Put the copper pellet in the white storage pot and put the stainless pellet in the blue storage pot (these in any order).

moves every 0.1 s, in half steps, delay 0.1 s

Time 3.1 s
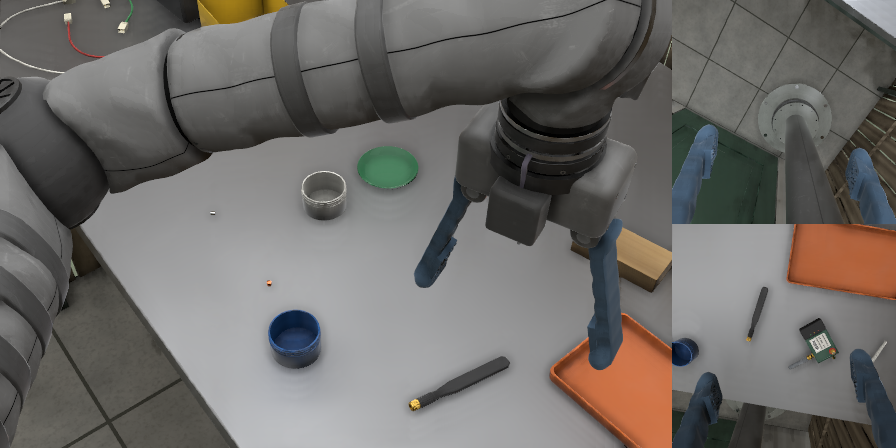C548 R529630347500600500585500447124e449591349 L400610341500600500585500447124e319551360

hold
Re494482500
Re486452501
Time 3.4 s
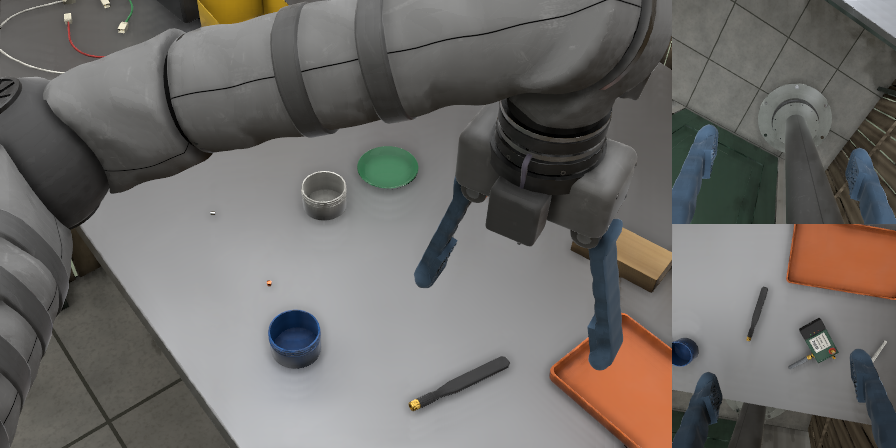C548 R529631347500600500585500447124e449591349 L400610341500600500585500447124e319551360

Re480422498
Re480406496
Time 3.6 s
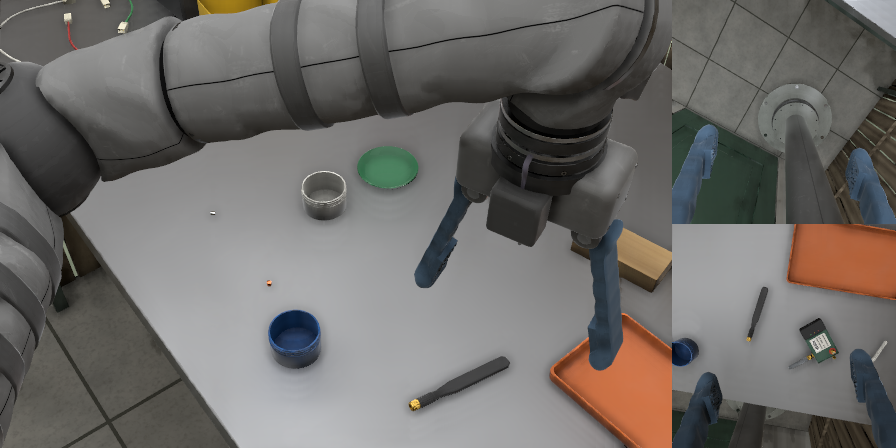C548 R529631347500600500585500447124e448585349 L400610341500600500585500447124e319551360

Re482398490
Re486394485
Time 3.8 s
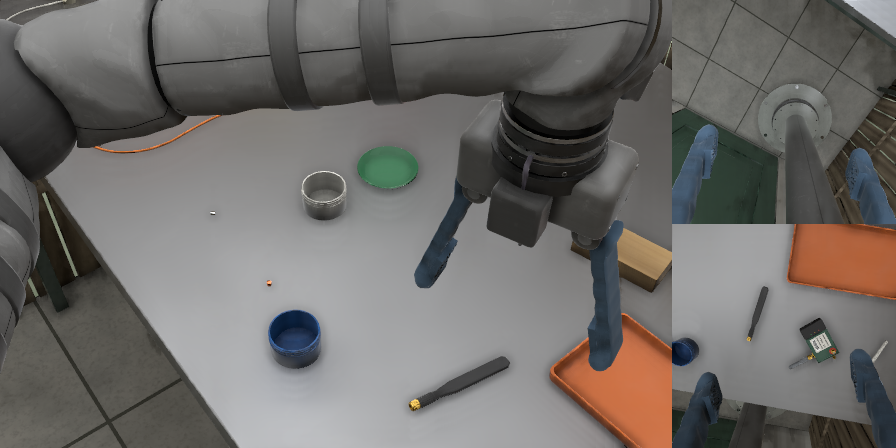C548 R529631347500600500585501447124e446576349 L400610341500600500585500447124e319551360

Re492392479
Re498390472
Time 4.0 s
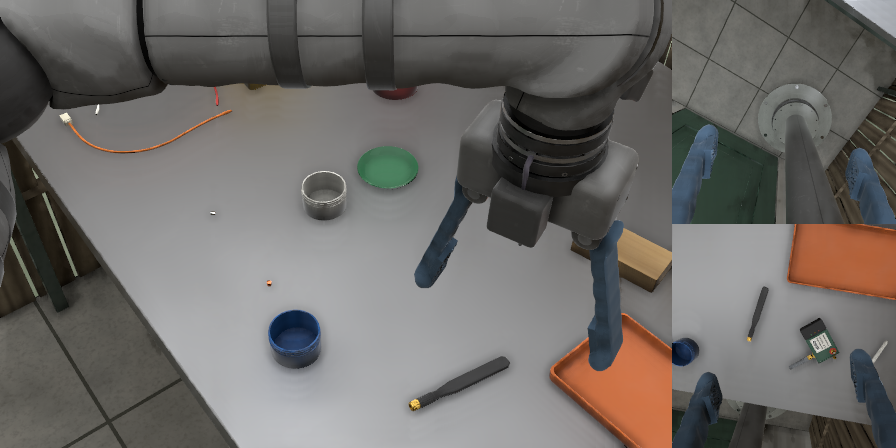C548 R529631347500600500585501447124e446567347 L400610341500600500585500447124e319551360

Re505390467
Re513392461
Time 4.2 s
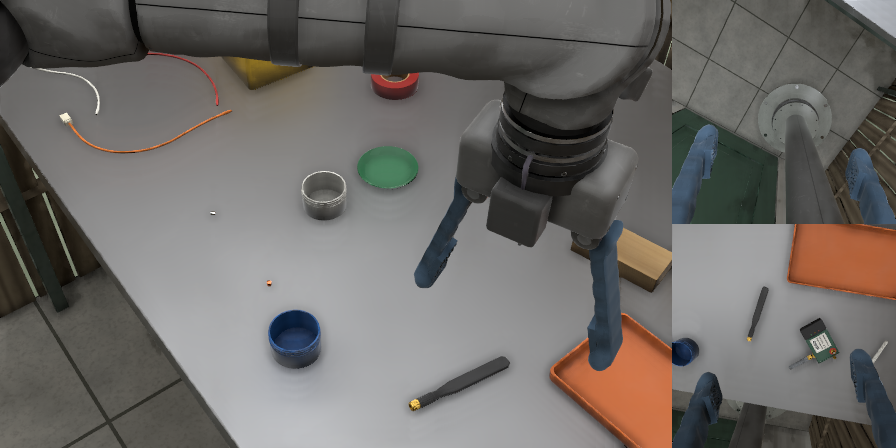C548 R529631347500600500585500447124e446557344 L400610341500600500585500447124e319551360

R500498500e520394454
Re527398449
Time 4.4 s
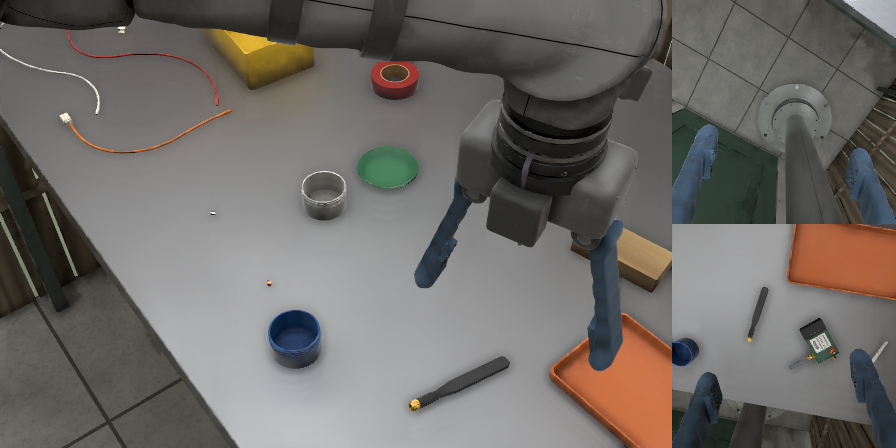C548 R529631347500600500585500447124e447548341 L400610341500600500585500447124e319551360

Re535400443
R489506512500500500460e524428455
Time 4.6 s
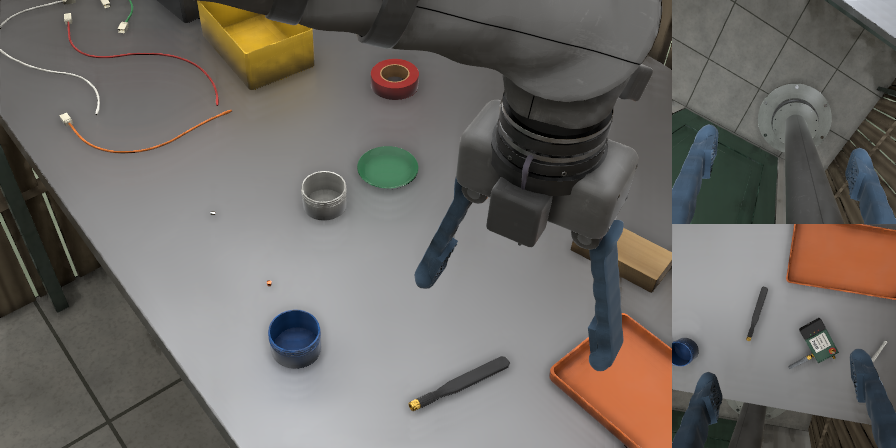C548 R529631347500600500585500447124e450539336 L400610341500600500585500447124e319551360

R469518532500500500460e496468480
R445532553500500500460e466506505
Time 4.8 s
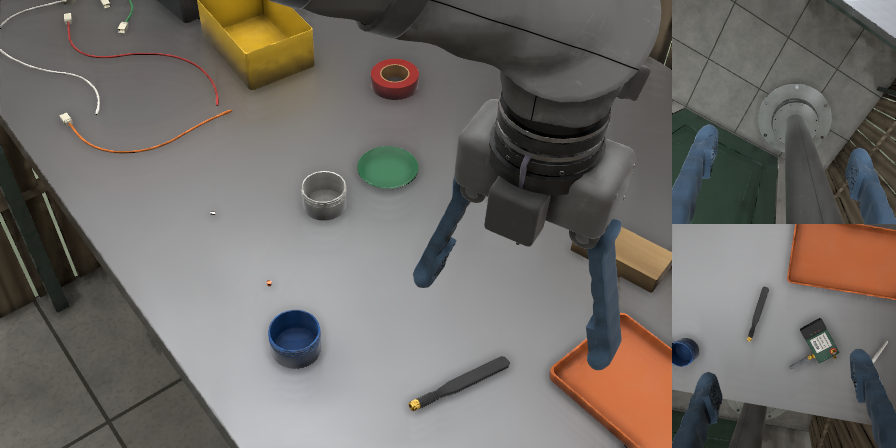C548 R527632349500600500584500447124e452535333 L400610341500600500585500447124e319551360

R425546572e446526516
R413554583500500500460e438538522
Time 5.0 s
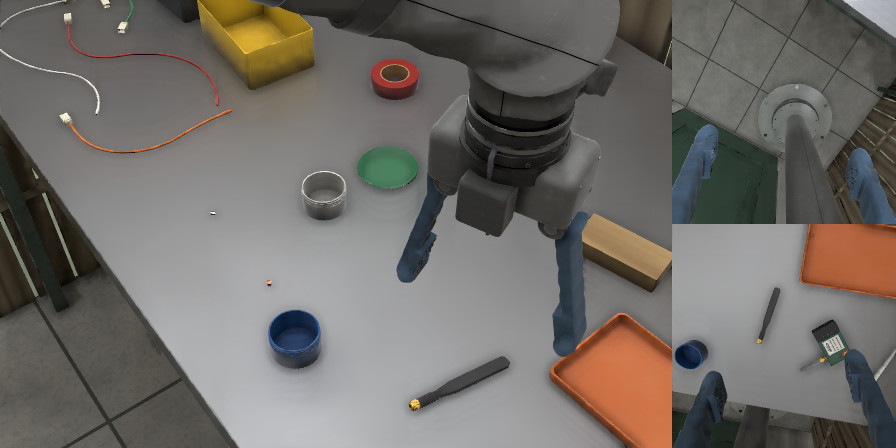C548 R521635354500600500585500447089e447537335 L400610341500600500585500447124e319551360

R409560587500500500460e435548525
R407562589500500500460e435554525
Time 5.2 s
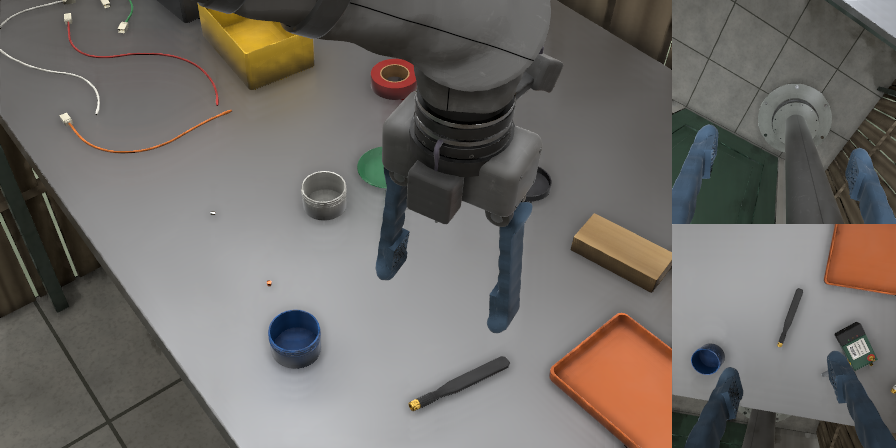C548 R514640362500600500585500447084e442540337 L400610341500600500585500447124e319551360

R409564587501500501460e443554522
R410568586501500501460e461540514
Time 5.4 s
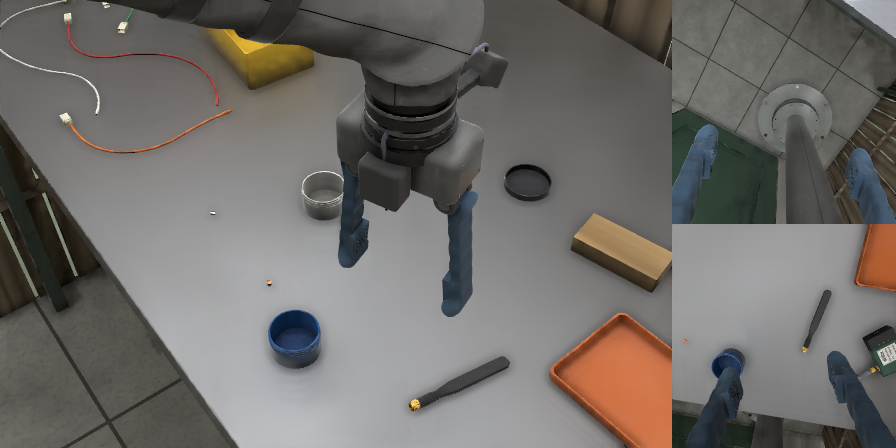C548 R506646370500600499584499446083e436546339 L400610341500600500585500447124e319551360

R411570584501500501460e478526510
R411574584501500501460e488524508
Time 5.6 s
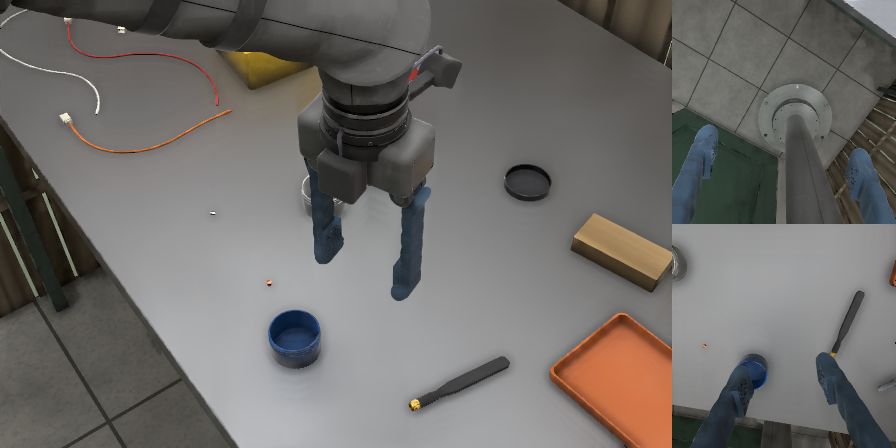C548 R498652377500600499585500447043e434548340 L400610341500600500585500447124e319551360

R416578583500500500460e488538513
R421578577501500499481e487548518
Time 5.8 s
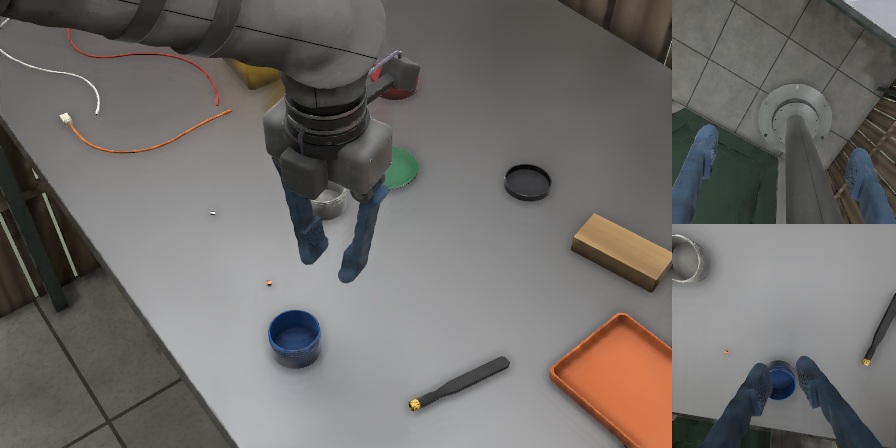C548 R491658384500600499584500446000e433551341 L400610341500600500585500447124e319551360

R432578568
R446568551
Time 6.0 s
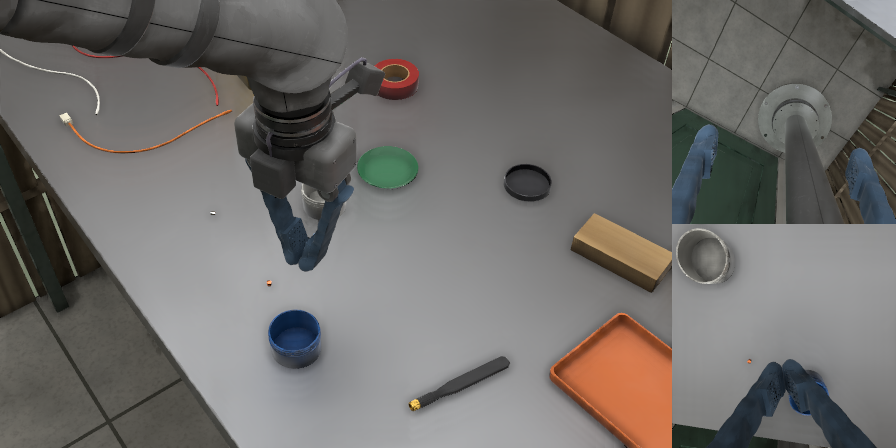C548 R484665390501600499584499446000e431556343 L400610341500600500585500447124e319551360

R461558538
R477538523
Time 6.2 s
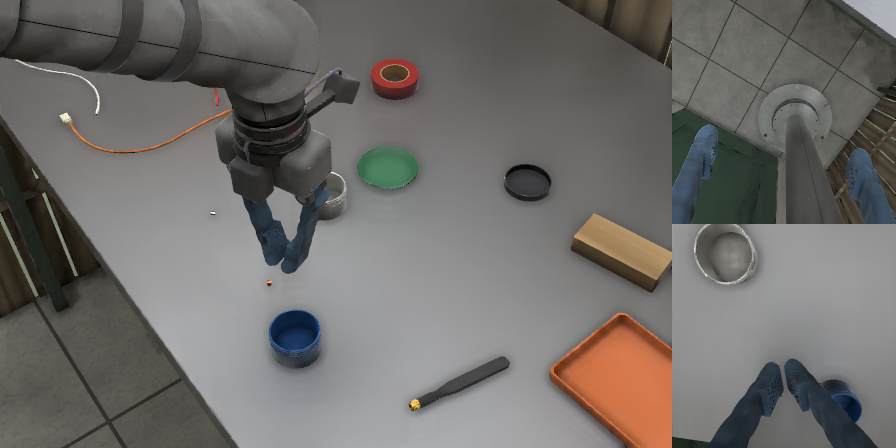C548 R480670394501600499584499446004e430561344 L400610341500600500585500447124e319551360

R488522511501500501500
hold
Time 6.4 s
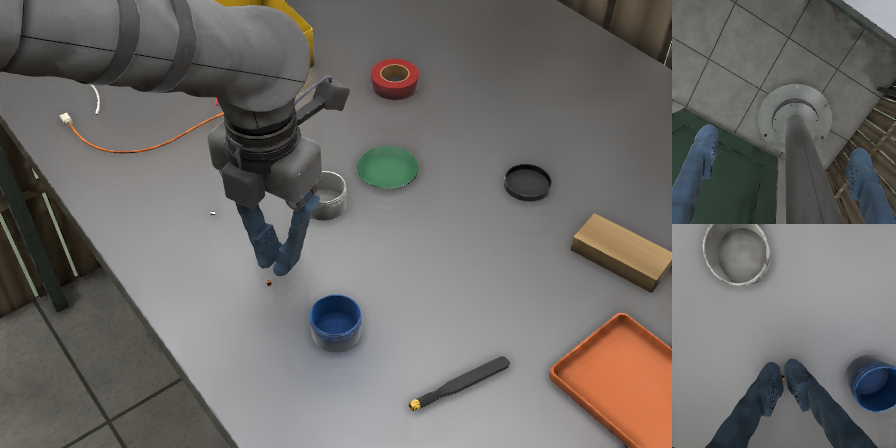C548 R479673395501600499584499446004e430563344 L400610341500600500585500447124e319551360

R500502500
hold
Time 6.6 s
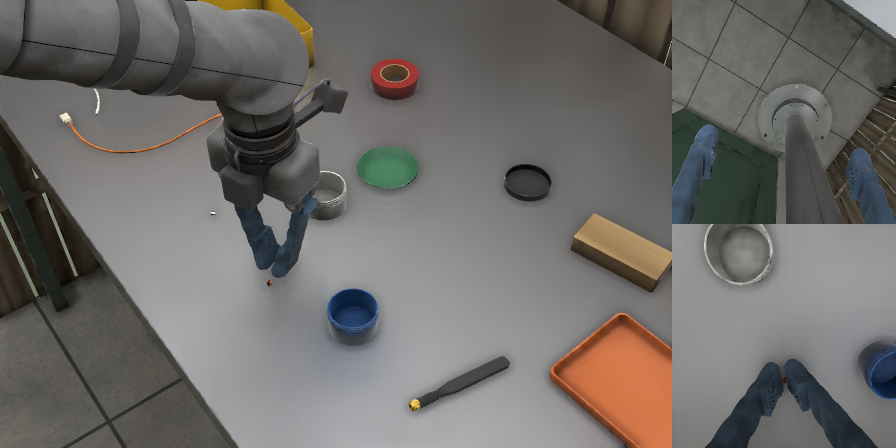C548 R479673395500600500584500446004e430563345 L400610341500600500585500447124e319551360

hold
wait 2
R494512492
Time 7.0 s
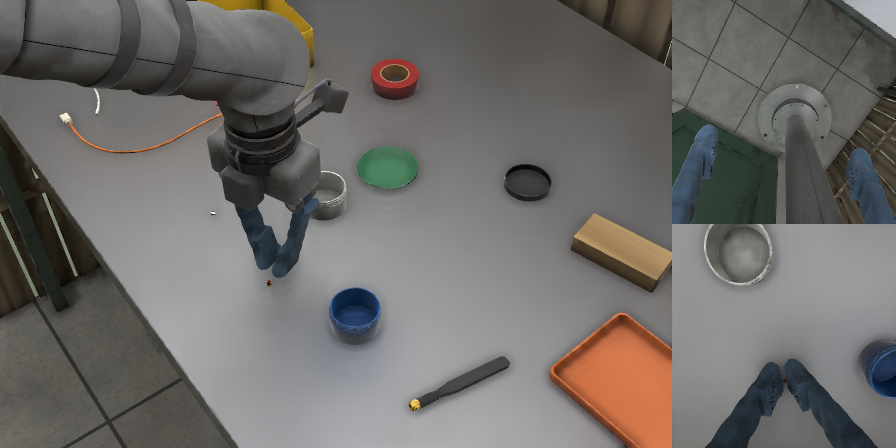C548 R479673395500600500584500446004e430563345 L400610341500600500585500447124e319551360

R489522485e501494499
R486526482e501494499
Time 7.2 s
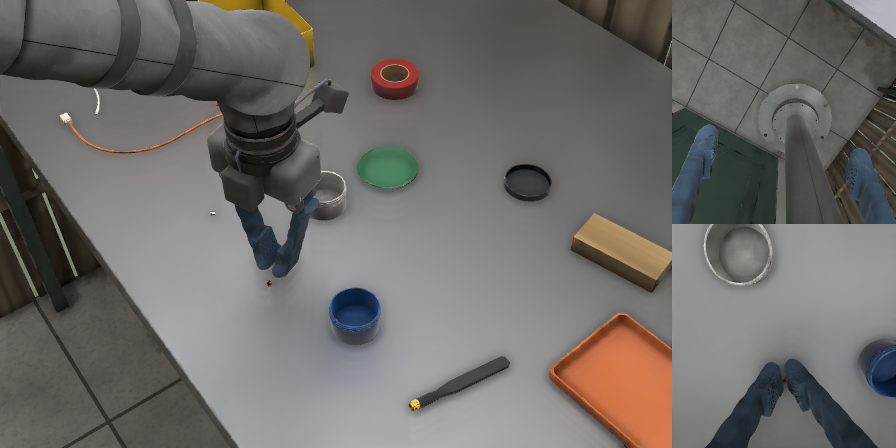C548 R478674395500600500584500446004e430563344 L400610341500600500585500447124e319551360

R491520489
R494522495
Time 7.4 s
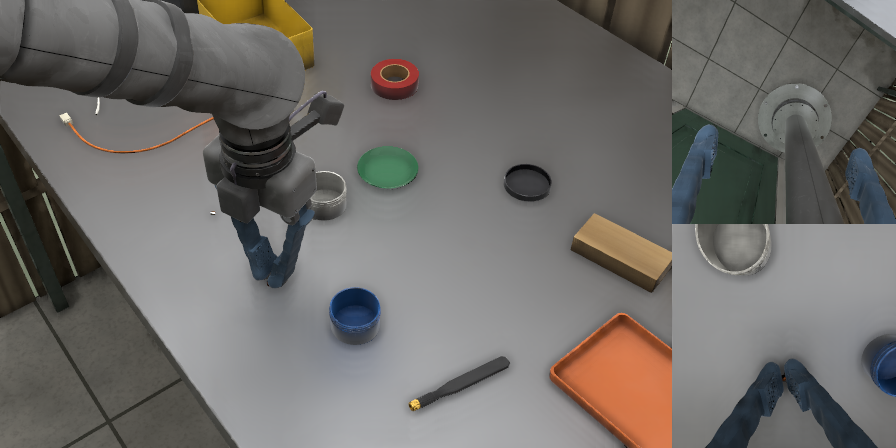C548 R477676393500600500585500447004e430563344 L400610341500600500585500447124e319551360

R497524497
R499520499
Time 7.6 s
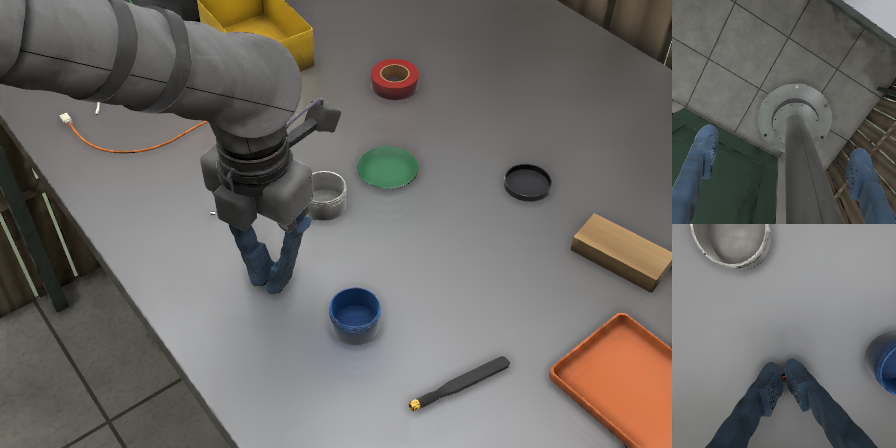C548 R477678393500600500584500446004e430564345 L400610341500600500585500447124e319551360

hold
hold
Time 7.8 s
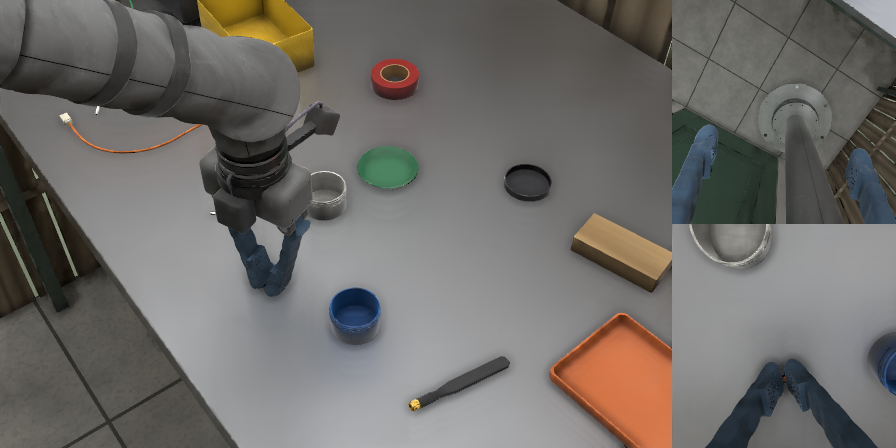C548 R477678393500600500584500446003e430564345 L400610341500600500585500447124e319551360

R503516503
R508516509
R511516515
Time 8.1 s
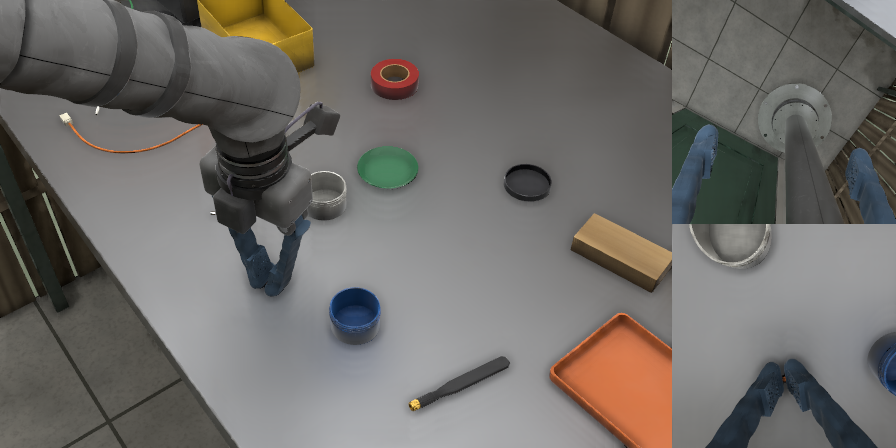C548 R477678393500600500584500446003e430564345 L400610341500600500585500447124e319551360

R511516518
R512516516
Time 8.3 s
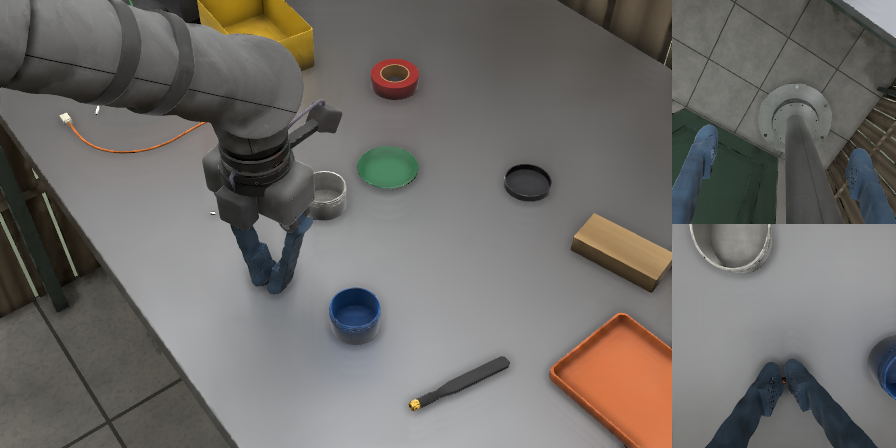C548 R478678395500600500585500447004e431565345 L400610341500600500585500447124e319551360

R514514515
R509506511
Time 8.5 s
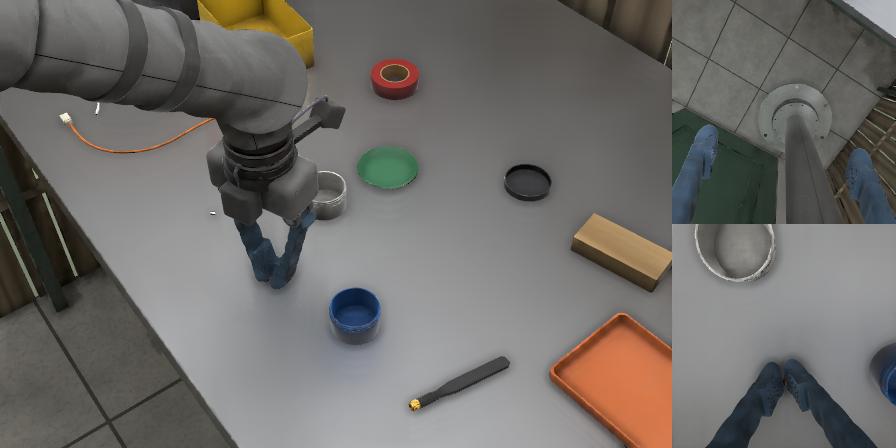C548 R478678396500600500584500446002e432566346 L400610341500600500585500447124e319551360

R505492507
R503470503
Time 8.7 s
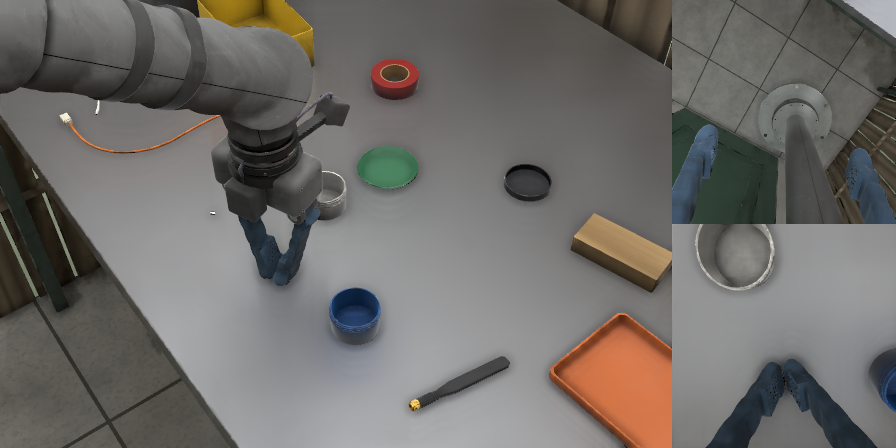C548 R479678397500600500584500446002e433566346 L400610341500600500585500447124e319551360

R501448501e495464490
R500438500
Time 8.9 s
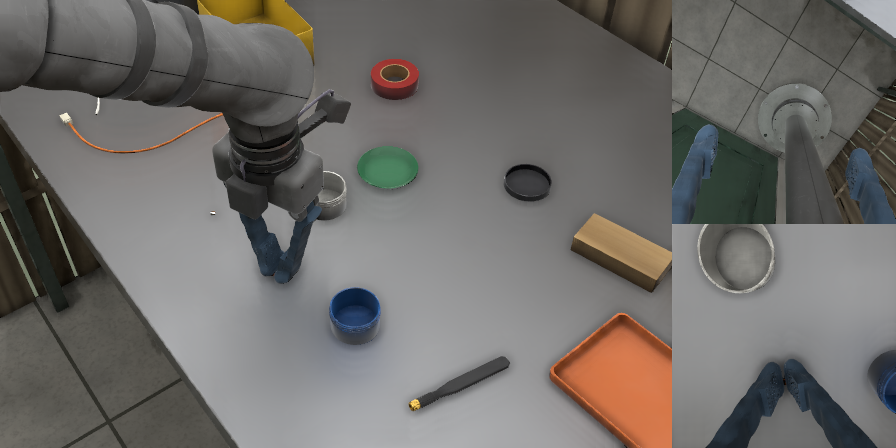C548 R479676397500600500584500446004e432564345 L400610341500600500585500447124e319551360

R500446500
R500466500
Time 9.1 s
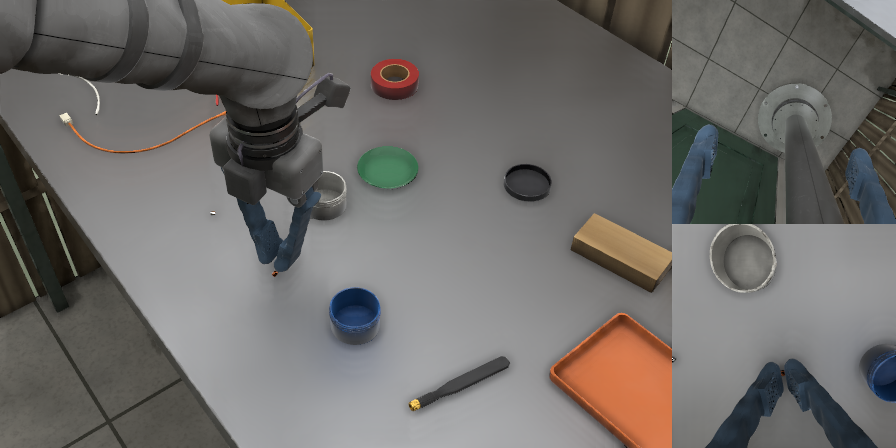C548 R479670397500600500584500446004e431560344 L400610341500600500585500447124e319551360

hold
hold
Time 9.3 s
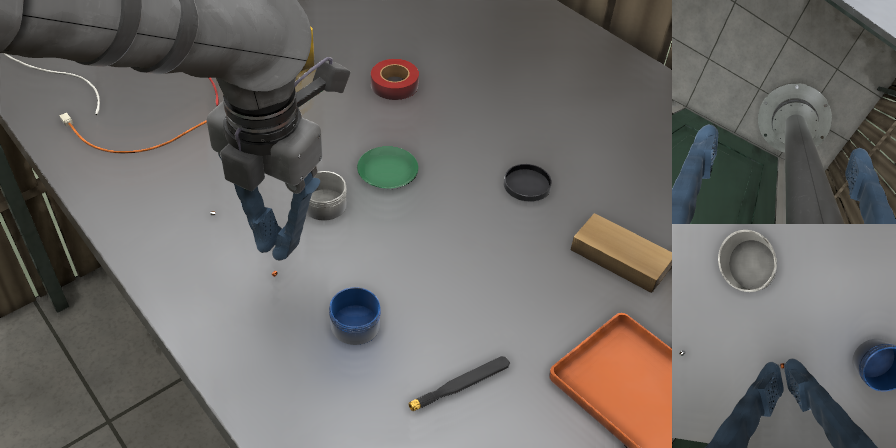C548 R479667397500600500584500446004e431559344 L400610341500600500585500447124e319551360

hold
R499504499500482500500
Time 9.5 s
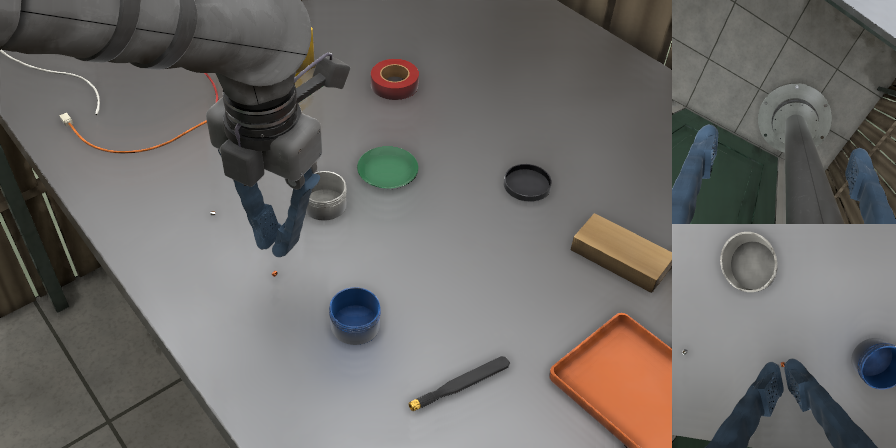C548 R479667397500600500584500446004e431559344 L400610341500600500585500447124e319551360

R499510499500462500500
R499516499500440500500
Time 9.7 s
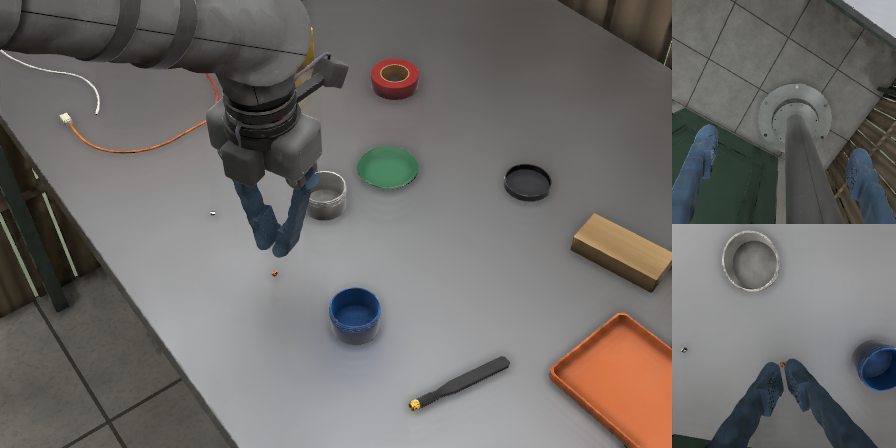C548 R479668397500600500589500454004e432559344 L400610341500600500585500447124e319551360

R499518499500428500500e524488500
R496520499500422500500e523492502
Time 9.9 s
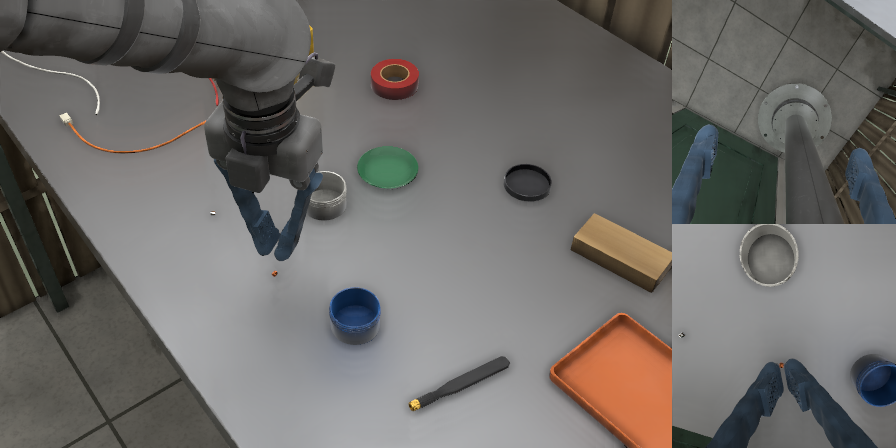C548 R479669397500600500596500473004e433558344 L400610341500600500585500447124e319551360

R497520497500418500500e514498502
R497520497500418500500e503508503
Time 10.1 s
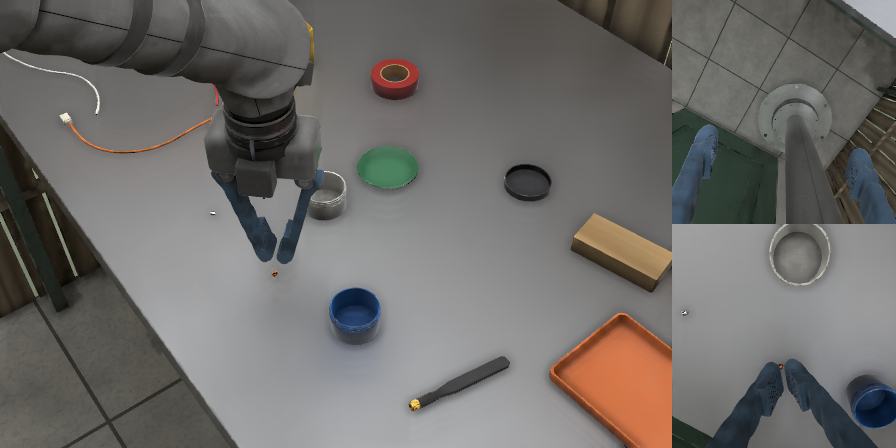C548 R479671397500600500600500497004e435558344 L400610341500600500585500447124e319551360

R497520497500418500500e499512504
R497520497500418500500e499512504
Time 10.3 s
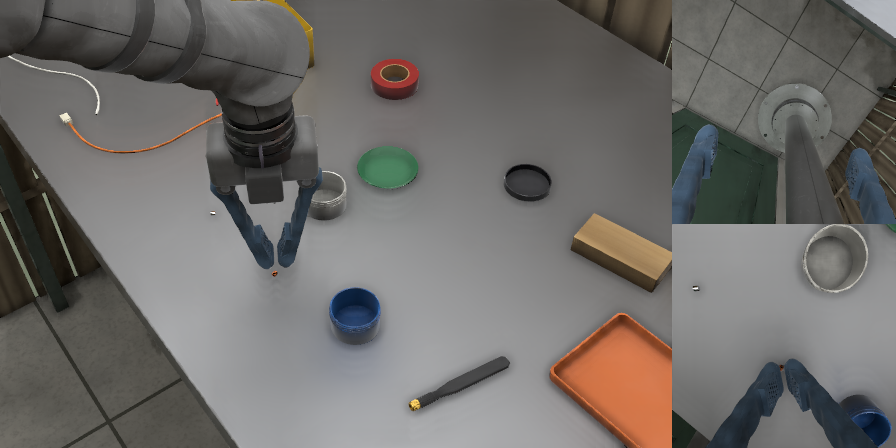C548 R479673396500600500598500522004e435559344 L400610341500600500585500447124e319551360

R496520499500418500500e499512504
R496520499500424500500e499512504
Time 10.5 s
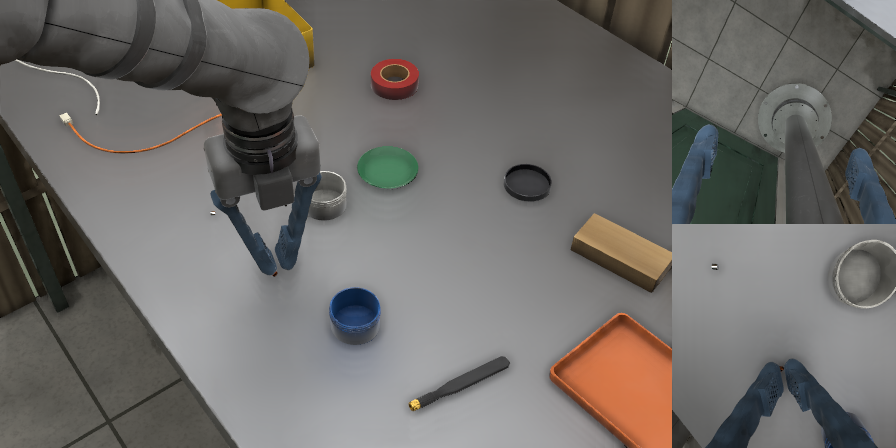C548 R478674396500600500589500545004e435560344 L400610341500600500585500447124e319551360

R499518499500432500500e499512504
R499514499500448500500e500510503
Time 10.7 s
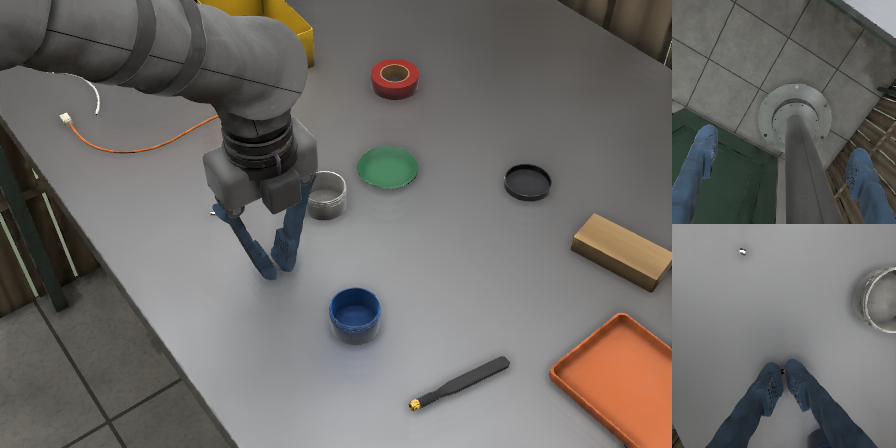C548 R478676396500600500578500563004e435561345 L400610341500600500585500447124e319551360

R499510499500462500500e500508503
R499514499500478500500e500508503
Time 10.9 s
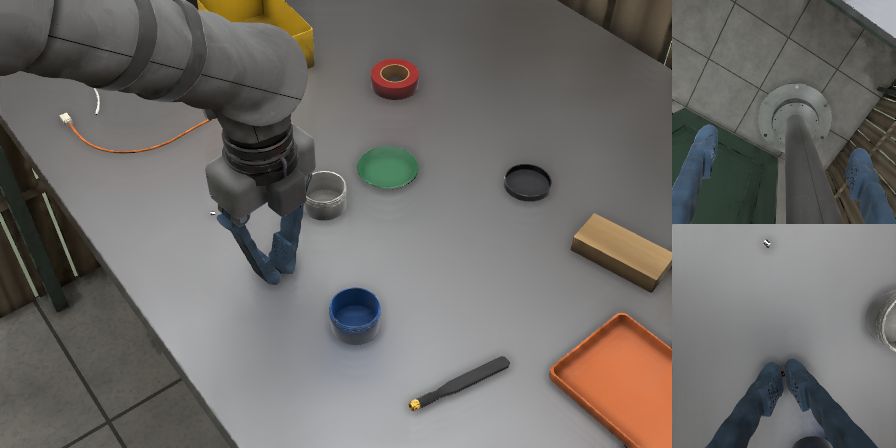C548 R478677396500600500569500573004e435562345 L400610341500600500585500447124e319551360

R499518501500488500500e500512503
R495516503500490500500e499512504
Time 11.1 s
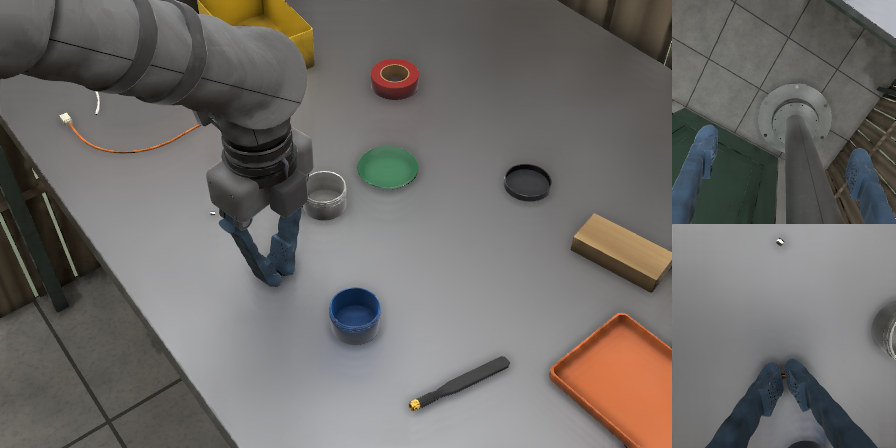C548 R478678396500600500565500576004e435562345 L400610341500600500585500447124e319551360

R489512506500486500500e496512502
R485512508500480500500e493510502
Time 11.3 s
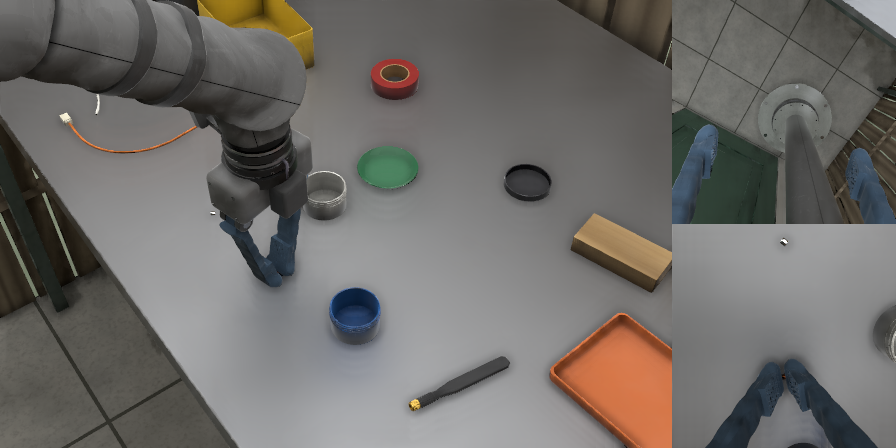C548 R477678396500600500562500578003e435563345 L400610341500600500585500447124e319551360

R484512509500478500500e493512502
R484512509499476501500e493512502
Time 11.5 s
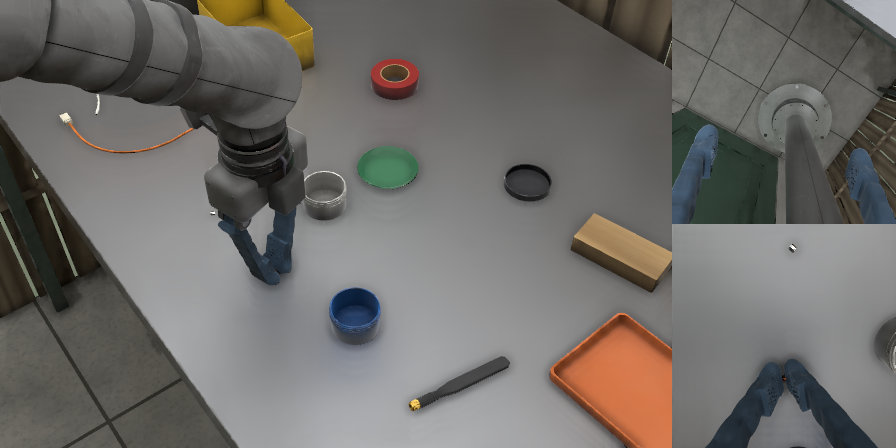C548 R476678397501600500557500582003e434563345 L400610341500600500585500447124e319551360

R482512508499478501500
R482512508500478500500
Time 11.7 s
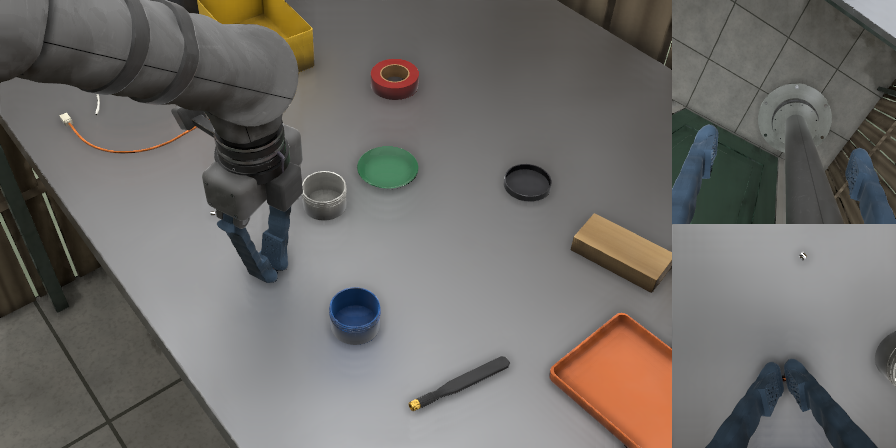C548 R475678398500600500551500586003e434563345 L400610341500600500585500447124e319551360

R483510507500478500500
R488504505
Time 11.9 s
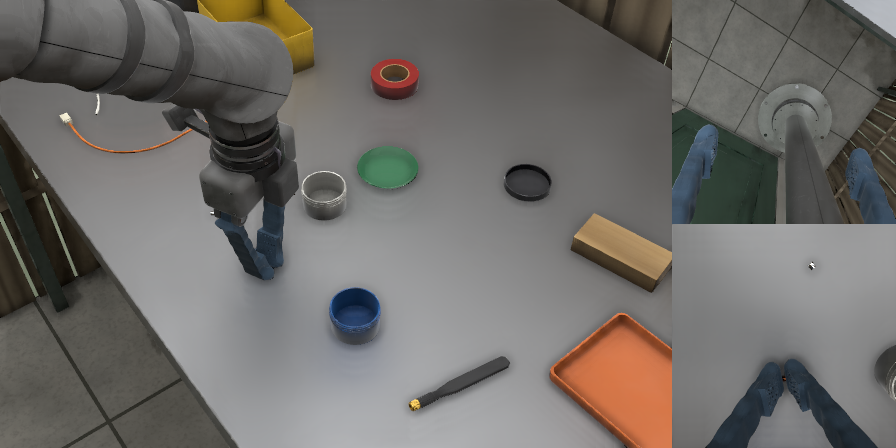C548 R474678399501600500545500589003e433563345 L400610341500600500585500447124e319551360

R490492502
R496470499
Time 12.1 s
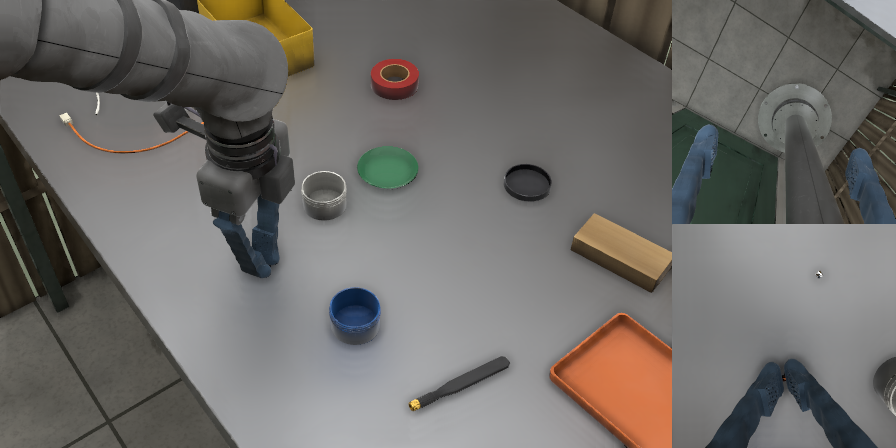C548 R473678399500600500542500591003e433563345 L400610341500600500585500447124e319551360

R500448500500500500500
R503438500
